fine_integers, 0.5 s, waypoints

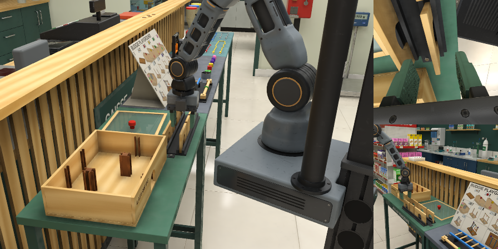R 407 7 104, 0 0 -100, -91 -41 0, 51. Base. Camera -223 924 600, 51 -76 -41, -83 -56 1
40675,672,10436,26390,-17041,-20,5086,0,0,0

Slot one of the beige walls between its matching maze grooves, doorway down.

41479,-584,6664,26411,-17023,-1,2426,7,0,0
